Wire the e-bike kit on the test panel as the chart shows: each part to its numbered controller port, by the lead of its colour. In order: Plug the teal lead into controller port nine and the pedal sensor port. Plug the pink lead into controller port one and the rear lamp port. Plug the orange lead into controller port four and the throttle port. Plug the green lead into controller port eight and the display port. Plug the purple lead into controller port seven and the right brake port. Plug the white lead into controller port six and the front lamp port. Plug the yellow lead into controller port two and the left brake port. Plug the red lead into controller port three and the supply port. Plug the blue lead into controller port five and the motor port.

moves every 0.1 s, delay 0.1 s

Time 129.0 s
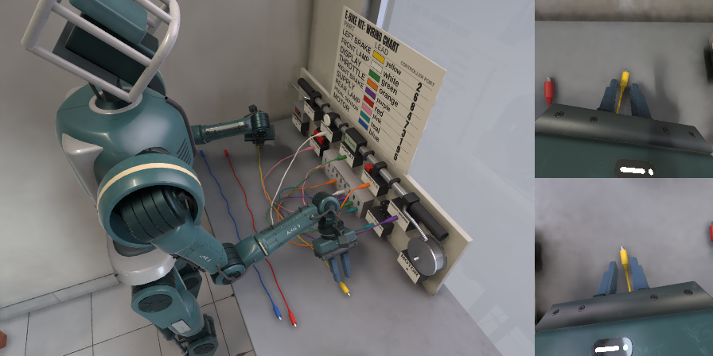C544 R553717372525582448410500456023e474690368 L490718526494582557599500510023e420686491

R504508491501503501500 L500507511500501500500
R504512492501503501500 L499511511
R502514495 L500514507500501500500e496499504
R501512498 L500513503e497499502
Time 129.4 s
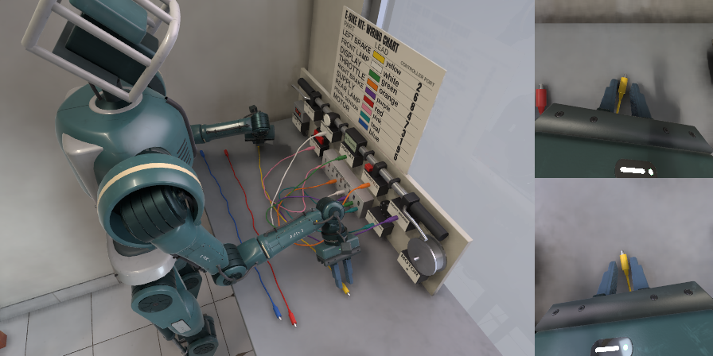C544 R554721369523582448409499459023e475689368 L490721529494582557600500510023e420686492

R500510499 L500509501
R500505499 L500505499
hold
hold
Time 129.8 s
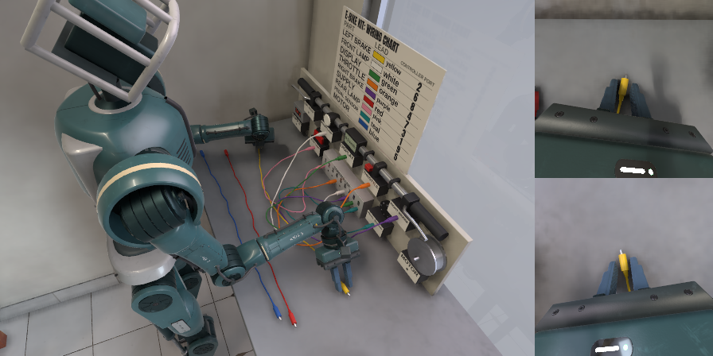C544 R555724369523582448409500459023e475689367 L490724530495582557600500509023e419686493

R500502499499500500500 L500503499499501500500
R500501499499500500477 L500502499499502500477
hold
hold
hold
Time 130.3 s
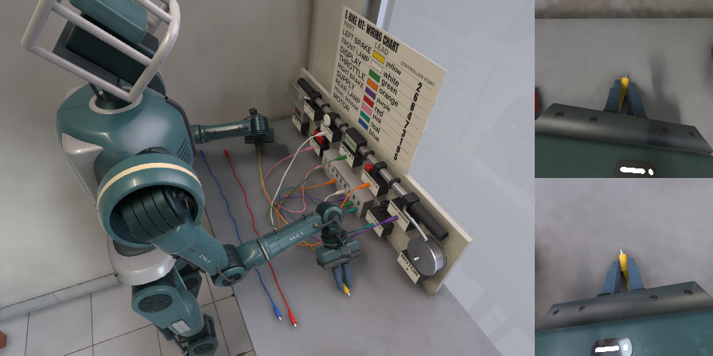C544 R555724369524582448409500459014e475690367 L491724530496582557600499508012e418686493

R498500499
R498493501500497500500 L498498499499502501500
R496483502500493500500 L498493498499503501500
R490475503500489500500 L499485497500505500500
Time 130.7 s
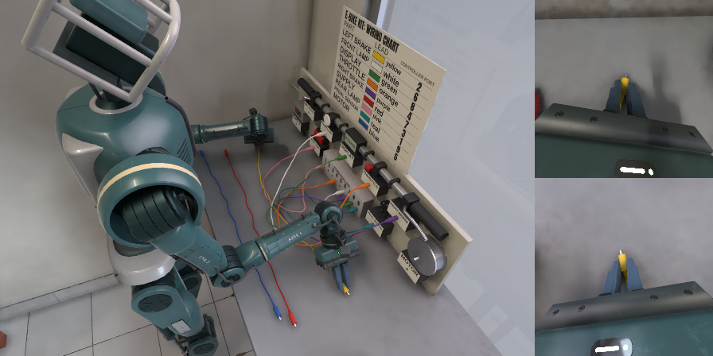C544 R554722369525582448410500457011e474690367 L490724529497582557600500506012e418686493

R481473502500486500500 L498480495500506500500
R471477501500483500500 L493478490500507500500
R464482501500481500500 L487479485500508500500
R461487505500481501500e466508475 L481482482501509500500
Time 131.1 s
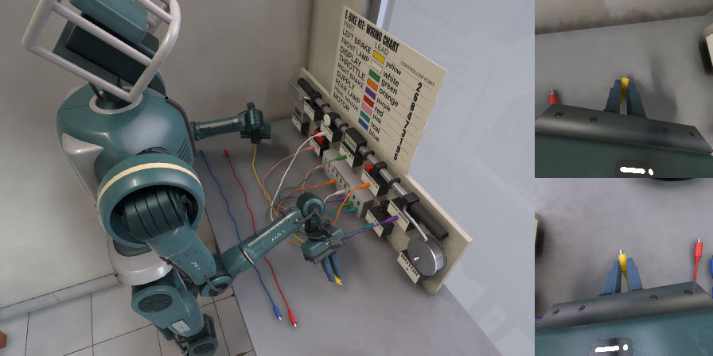C544 R545712370536582455422500438011e466693362 L488715526502582557600500496012e415685495

R463490510500481501500 L478486480501509500500
R468493520500481501500 L478488479501510500500
R473494531500481500500e485501488 L480489479501511500500
R479495541500481500500e500500491 L488487482501512500500
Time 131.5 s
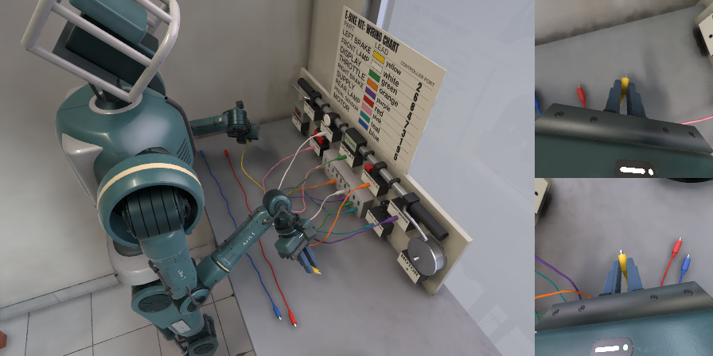C544 R532708374545582465439500420011e453695353 L480710519510581557599500484012e403685496

R483497548500481500500e511500496 L496486486500512500500
R487497554500481500500e518499504 L505484491500512500500
R489498557500481500500e522498510 L510484494500512500500
R490498558500481500500e524497514 L516482497499512500500
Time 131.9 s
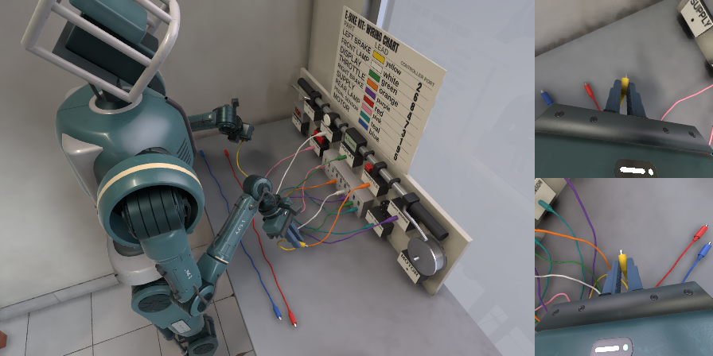C544 R523706397554582480467499406011e456695352 L479703512521581555594500465012e398682498

R490498558501481500500e525496517 L520482498499512501500
R490498556501481500500e520495520 L523481500499512501500
R490498555501481500500e519494522 L524481500499512500500
R490498554500482500500e515493524 L521482500499510500500
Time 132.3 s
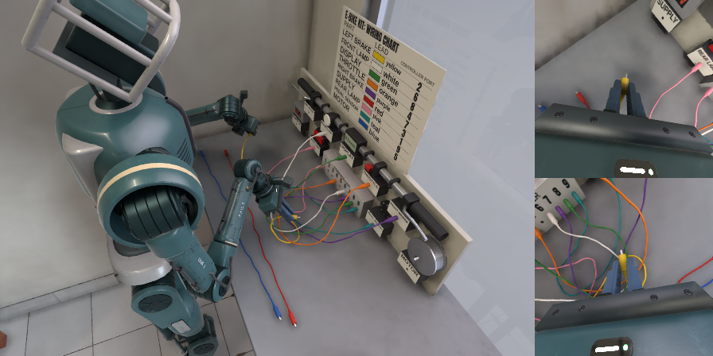C544 R519705420557582496493499400011e466693358 L487695512529582550586500449012e403680502

R491498551500484500500e512492525 L517486500499509500500
R493498542501488500500e513492521 L513490500500507500500
R494498531501491500500e515492514 L509493500500505500500
R497499517e511495508 L505496500500503500500
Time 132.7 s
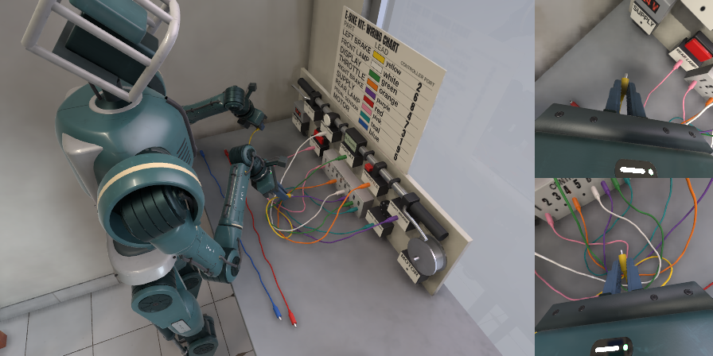C544 R515705440557582508514499401011e471690368 L494690512535582545579500439012e410678505

hold
hold
hold
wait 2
Le501503496
